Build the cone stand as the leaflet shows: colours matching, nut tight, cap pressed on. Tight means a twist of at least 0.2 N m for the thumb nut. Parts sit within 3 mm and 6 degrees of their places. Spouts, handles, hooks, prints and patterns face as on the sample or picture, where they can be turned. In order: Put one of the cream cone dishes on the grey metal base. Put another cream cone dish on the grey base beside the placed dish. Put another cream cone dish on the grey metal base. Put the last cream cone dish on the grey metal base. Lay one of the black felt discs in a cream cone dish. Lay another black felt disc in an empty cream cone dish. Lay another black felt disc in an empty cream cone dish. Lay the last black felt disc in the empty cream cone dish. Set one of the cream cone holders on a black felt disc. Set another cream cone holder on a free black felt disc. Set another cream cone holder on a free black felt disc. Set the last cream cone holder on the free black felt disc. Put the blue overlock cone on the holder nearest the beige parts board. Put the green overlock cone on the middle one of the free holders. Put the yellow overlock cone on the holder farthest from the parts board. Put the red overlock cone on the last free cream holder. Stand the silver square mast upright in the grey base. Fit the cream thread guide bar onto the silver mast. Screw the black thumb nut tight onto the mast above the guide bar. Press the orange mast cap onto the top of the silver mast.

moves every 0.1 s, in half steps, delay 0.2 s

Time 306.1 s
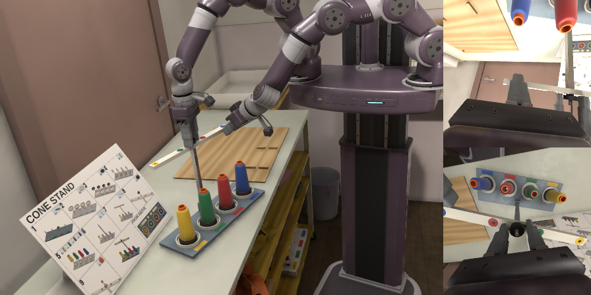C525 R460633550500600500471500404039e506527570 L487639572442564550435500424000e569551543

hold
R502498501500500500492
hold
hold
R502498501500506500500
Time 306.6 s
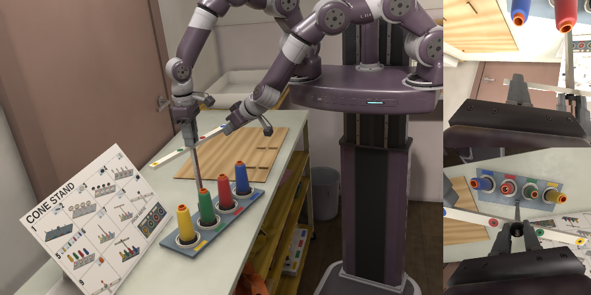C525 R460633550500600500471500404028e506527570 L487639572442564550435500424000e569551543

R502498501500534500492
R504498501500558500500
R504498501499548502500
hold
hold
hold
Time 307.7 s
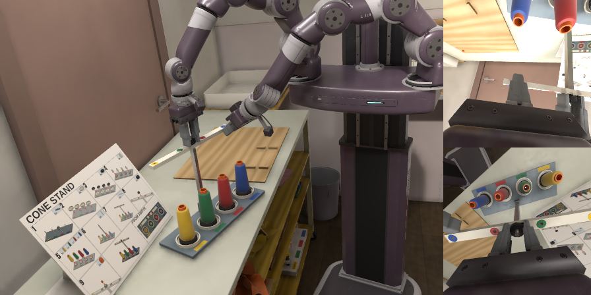C525 R460633550500600500428500431028e506528570 L487639572442564550435500424000e569550543

hold
R504498499502536501500
R504498499502564501500
R504498501499550502500
R504498501499522502500
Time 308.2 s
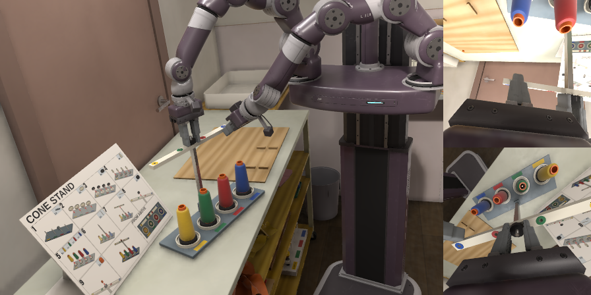C525 R460633550500600500417500444028e506528570 L487639572442564550435500424000e569550543

hold
hold
R502498499500496500500 L496496507
R502498499500488500500 L490496512
L488498513
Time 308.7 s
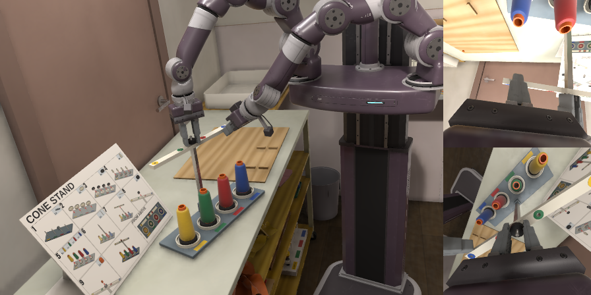C525 R460633550500600500407500463028e506527570 L487639572442564550435500424000e569550543

L488500513
L488498511
R504498501
hold
hold
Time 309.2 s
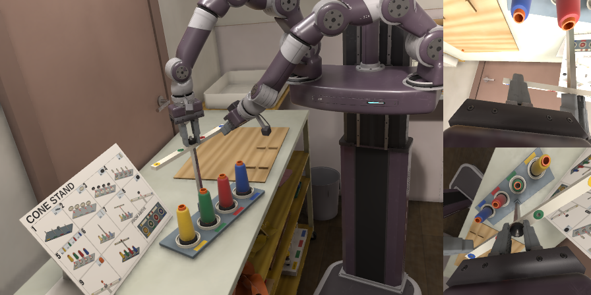C525 R460633550500600500410500457028e506528570 L486639573442565550435500424000e568551544

R504498501499468502500 L496500505
R504498501499434502500 L499500504
R504498501500418500500
R503498503501422498500 L499500504
R501498502501448498500
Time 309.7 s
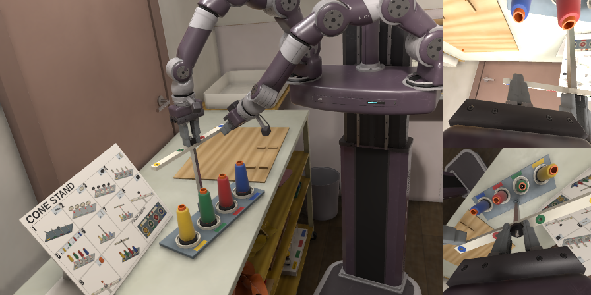C525 R460633550499600500426500433027e506527570 L485639574442564550435500424000e568551544

hold
hold
hold
R502498501501452498500
R502498501501406498500
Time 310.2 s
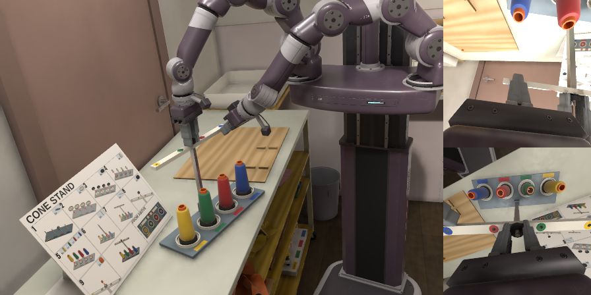C525 R460633550499600500449499414027e506527571 L485638573442564550435500424000e568551544

R502498501502386499500
R502498501502384499500
R502498501502384501500
R500498500502392501500
R501498498502432501500
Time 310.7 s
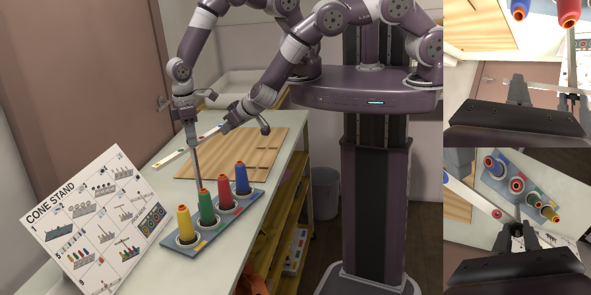C525 R461633550500600499530499405027e506527571 L485638574442564550435500424000e568551544

R501498498502474501500
hold
hold
R501498498500454500500
R501498498500408500500
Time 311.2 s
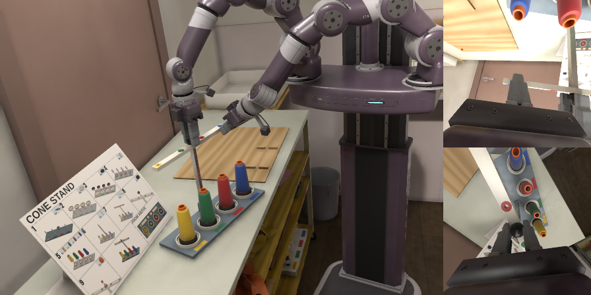C525 R461633550500600500565500424027e506527571 L485638574442564550435500424000e568551544

R502498499502388501500e504508501 Le498500501
R502498499502386501500
R502498499500386500500
R502498499500394500500
R504498501500434500500 L504498499
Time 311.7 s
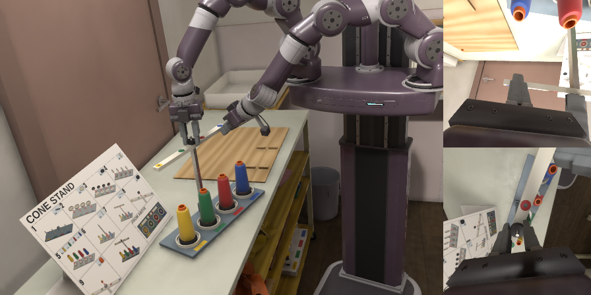C525 R460633550500600500600500498027e507528571 L485639574442564550435500424000e568551544

R504498501500476500500
hold
hold
R504498501500454500500
R504498501500408500500
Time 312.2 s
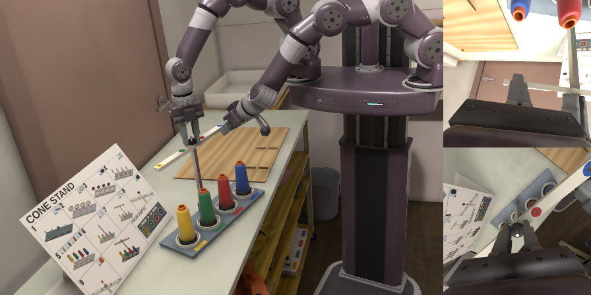C525 R460633550500600500593500537027e507528571 L485639574442564550435500424000e568551544

R504498501500390500500
R504498501500388500500
R504498501500388500500
R504498501500396500500
R504498501500434500500
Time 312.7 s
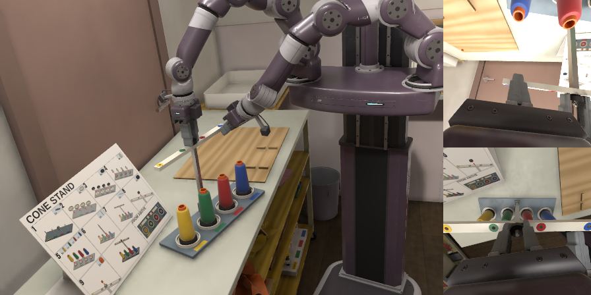C525 R460633550500600500534500594027e507528571 L485639574442564550435500424000e568551544

R504498501500474500500
hold
hold
R502498501501546498500
R502498501501592498500
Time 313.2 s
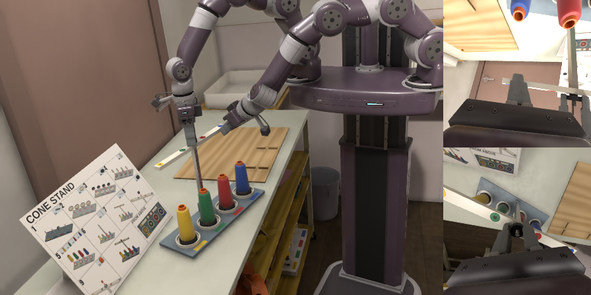C525 R460633550500600499495501600027e507528571 L485639574442564550435500424000e568551544

R504498501500612500500
R506498502502612501500
R504498499500612500500
R504498501500612500500
R502498501500612500500
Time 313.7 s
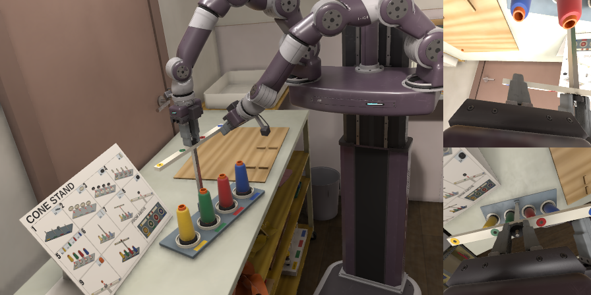C525 R460633550500600500571500570027e507528571 L485639574442564550435500424000e568551544

R502498501500612500500
R502498501500614500500
R504498501500606500500
R504498501500566500500
R502498501500524500500
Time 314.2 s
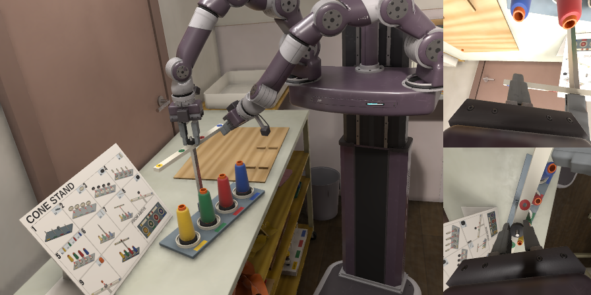C525 R460633550500600500597500475027e506528571 L485639574442564550435500424000e568551544

hold
R502498501500502500500
hold
R504498499500508500500
R504498499500546500500
R502498501500580500500
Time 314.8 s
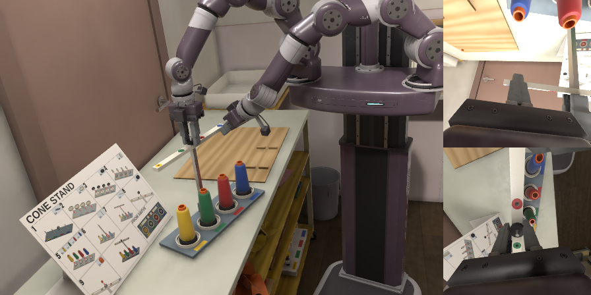C525 R460633550500600500590500457027e506528571 L485639574442564550435500424000e568551544

R502498501500562500500
R502498501500526500500
hold
hold
R502498501500548500500
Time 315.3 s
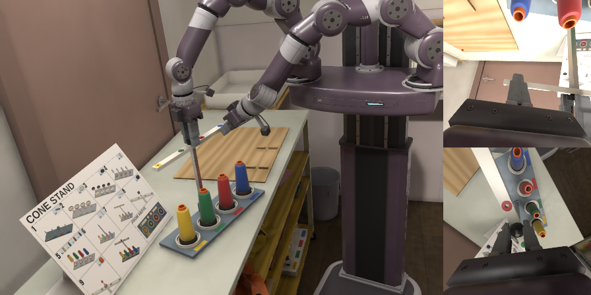C525 R460633550500600500566500425027e506528571 L485639574442564550435500424000e568551544

R502498501500586500500
R502498501500566500500
hold
hold
hold
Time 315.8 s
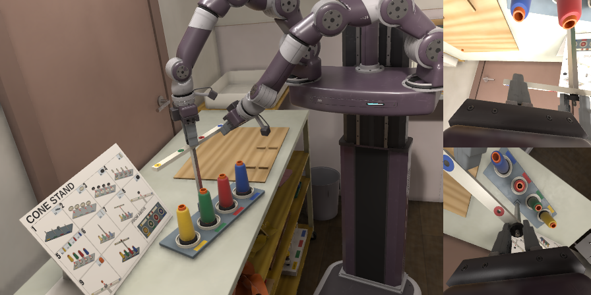C525 R460633550500600500532500405027e506528571 L485639574442564550435500424000e568551544

R502498501500548500500
R502498501500586500500
R502498501500568500500
hold
hold
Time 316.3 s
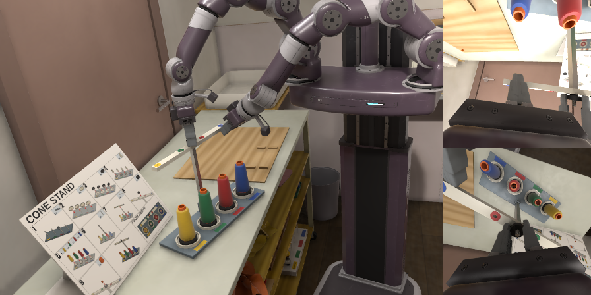C525 R460633550500600500501500400027e506528571 L485639574442564550435500424000e568551544

hold
R502498501500540500500
R502498501500576500500
R502498501500592500500
R502498501499592502500
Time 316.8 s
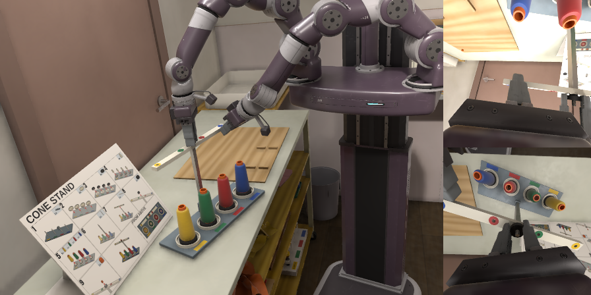C525 R460633550500600500480500402027e506528571 L485639574442564550435500424000e568551544

R501498502501592502500
R501498502500588500500
R503498503500558500500
hold
hold
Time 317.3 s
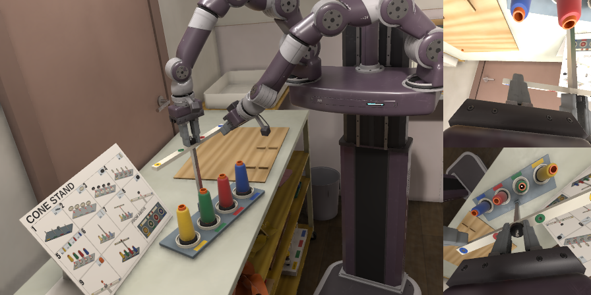C525 R460633550500600500416500446027e506528570 L485639574442564550435500424000e568551544

hold
R504498501502500501490e493494496 L517496492
R502498501502496501513e493494496 L534494483
R501498502e494498498 L553492467
Re498502501 L568494457
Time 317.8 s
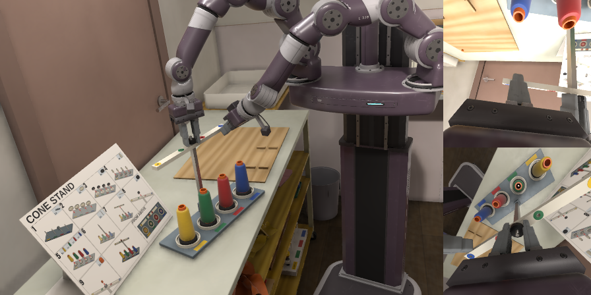C525 R460633550500600500412500453027e506527570 L486639573442564550434500424000e568550543

L579490450
L586490448
L586490448
L585490449
L581490450
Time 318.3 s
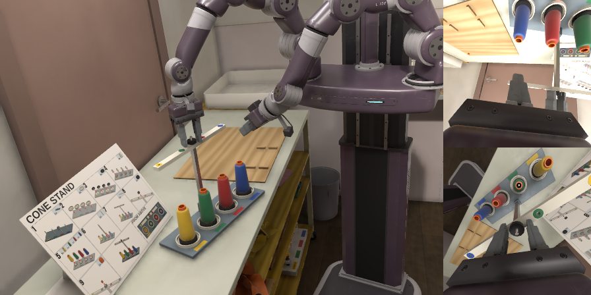C525 R460633550500600500412501452040e505527570 L503636562442564550435500424000e578542536

L573492454
L557494466
L540496478
L522496490
L509498496
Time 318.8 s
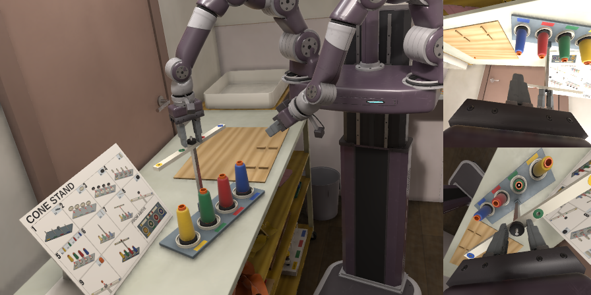C525 R460633550500600500412500452040e505527570 L522634550442564550435500424000e588536529

hold
hold
R504476499
R505454504498498499488
R506436516498492499500
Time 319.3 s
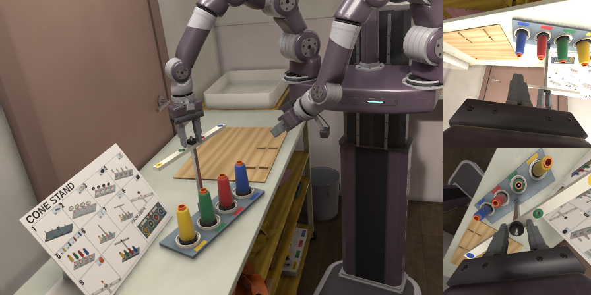C525 R460633550500600500412500452040e505527570 L525634548442564550434500424000e590535528

R507436533496484499500
R507466554495474496500
R509504569495464495500
R510524574493462494500
R510526576493462494500
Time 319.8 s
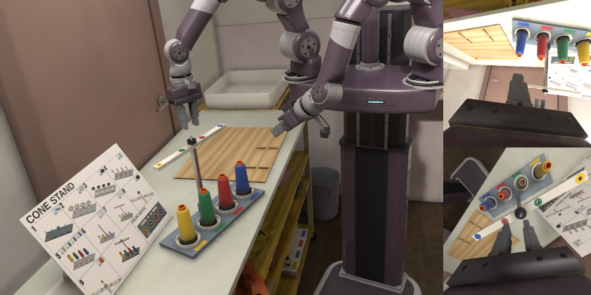C525 R461621556501600497418499442028e511519576 L525634548442564550434500425000e590535528

R512524576496462493500
R514524575496462493500
R513526577496460493500
R513526577498460493500
R511526578498462493500
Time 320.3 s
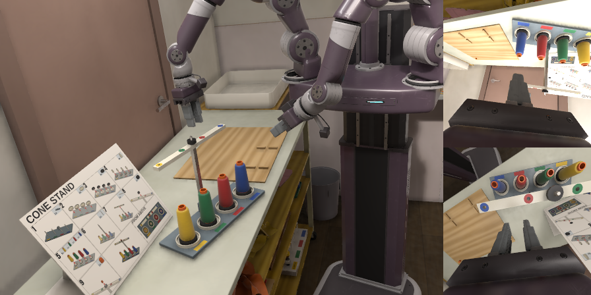C525 R463628576509599493443500418028e507522586 L525634548442564550434500424000e590535528

R511526578498462493500
R512526576498462491500
R513524577500460492500
R511524578500460492500
R511526578500462492500
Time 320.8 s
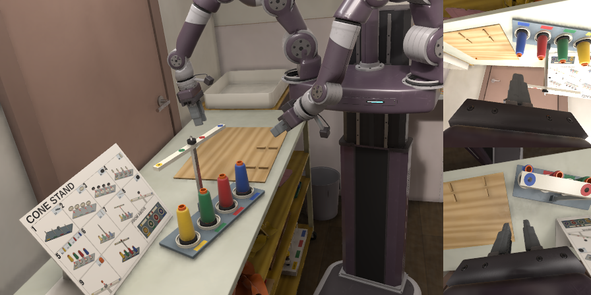C525 R465635597518598494475499403028e501527596 L525634548442564550434500424000e590535528

R510526580502462492500
R510524580504460493500
R509524577504460493500
R509524579504462493500
R509526579505462491500
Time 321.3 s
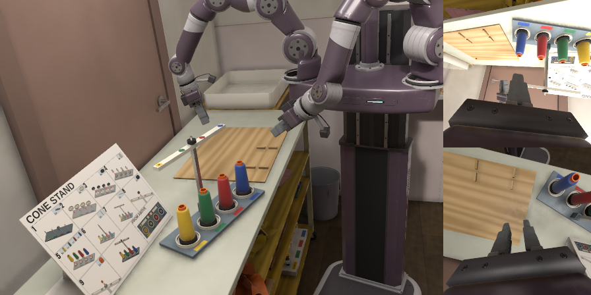C525 R468643618526596502511499401028e496534606 L525634548442564550434500424000e590535528

R509526579505460491500
R508526581506460493500
R508524581506462493500
R509524579506462493500
R504524580508460494500
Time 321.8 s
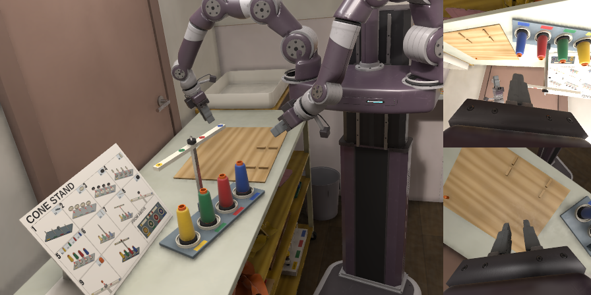C525 R469650639531594515545499411028e493542615 L525634548442564550434500424000e590535528

R504524580507460496500
R504524580507460496500
R504524580509460496500
R502524580509460496500
R502524580509460496500
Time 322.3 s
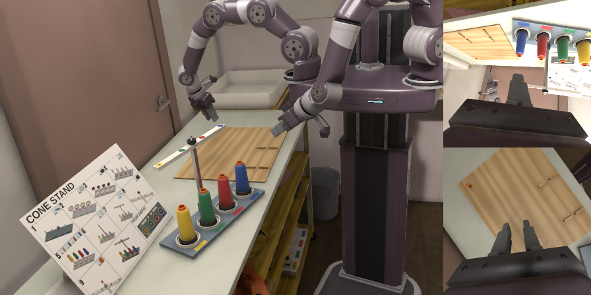C525 R471657660529591529573499432028e493550624 L525634548442564550434500424000e590535528

R502524580511460497500
R500524579511460499500
R500524579511462499500
R501524577511462499500
R501524577511460499500
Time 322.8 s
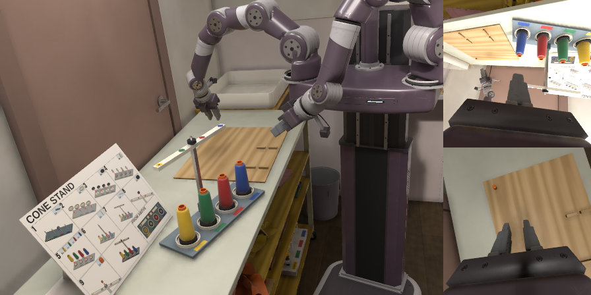C525 R472664682519588544592499462028e496558632 L525634548442564550434500424000e590535528

R499524577510460501500
R499524577510460501500
R499524577510460501500
R497524576510460503500
R497524576509460505500
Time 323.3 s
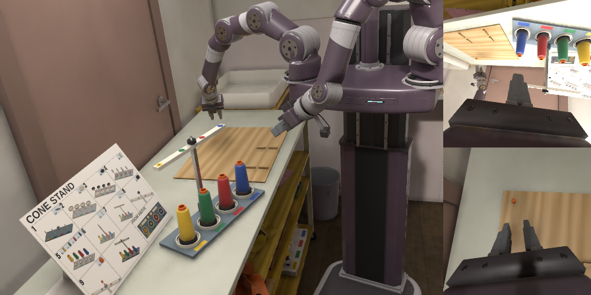C525 R472671703503583555600499496028e501568642 L525634548442564550434500424000e590535528

R498524574509460505500
R499528570509462505500
R496534563509466505500
R496538543507476504500
R497538518505488504500
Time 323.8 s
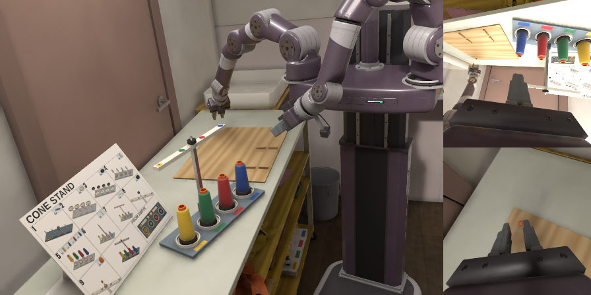C525 R472679723482579559595500530028e511582652 L525634549442564550434500424000e590535528

R499522504
hold
hold
hold
R499498498
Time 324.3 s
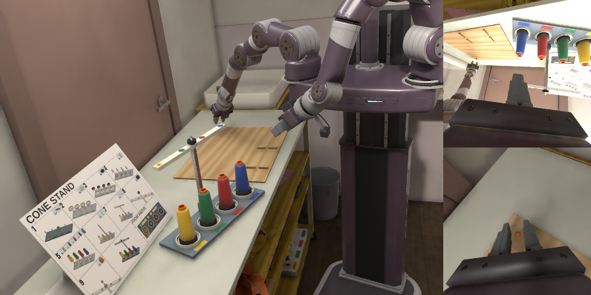C525 R472687730474577559591500541028e515594654 L525634549442564550434500424000e590535528

hold
hold
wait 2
R501496496
R500496494
hold
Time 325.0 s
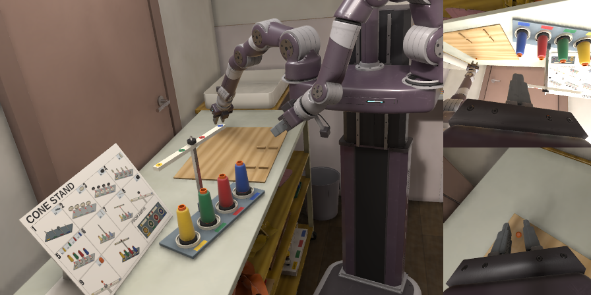C525 R471687730474576559591500541028e515594654 L525634549442564550434500424000e590535528

hold
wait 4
R503510497
R501524496
R501528496
R501526496
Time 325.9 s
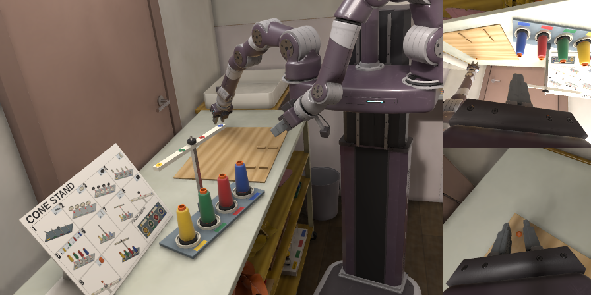C525 R471687729474576559591500541028e515595653 L525634549442564550434500424000e590535528

R501522496
R503518497
R502508499
hold
R501498496
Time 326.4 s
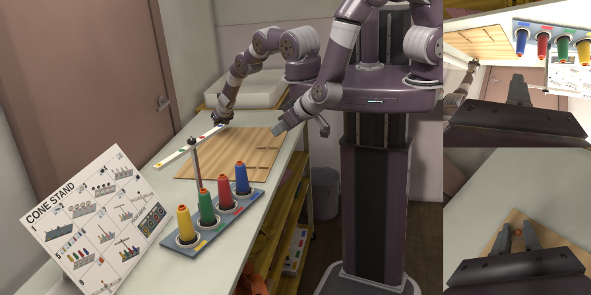C525 R471695729474577559591500541028e515602653 L525634549442564550434500424000e590535528

R501498496500500500478
hold
hold
hold
hold
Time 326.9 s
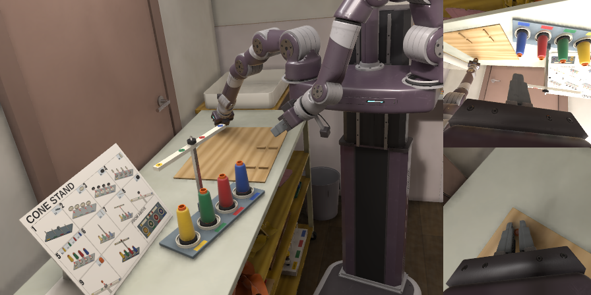C525 R471695729474577559591500541014e515603653 L525634549442564550434500424000e590535528

hold
R503476497
R503450497
R502422494
R500404485500498500500
R497396466
R492404441498496499500
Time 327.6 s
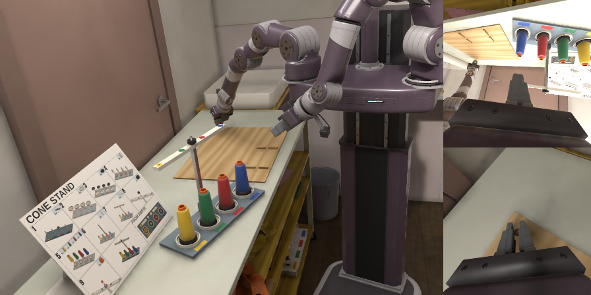C525 R471687729473576559591500541014e515594653 L525634549442564550434500424000e590535528

R486426417498494499500
R483446399498492499500
R483460391499490498500
R482464389499490498500
R482466389500492500500
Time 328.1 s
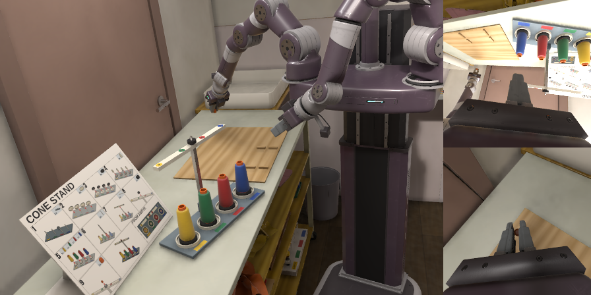C525 R468665712470576558589501545014e516572640 L525634549442564550434500424000e590535528

R481466391500492500500
R481466391498490499500
R479466390498490499500
R481466391498490499500
R482466389498490499500
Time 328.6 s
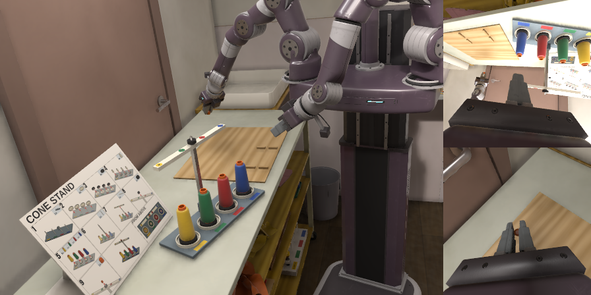C525 R463656684466576555585500552014e519561622 L525634548442564550434500424000e590535528

R481464391500490500500
R481464391500492500500
R479466390498492499500
R481466391498490499500
R483464391498490499500
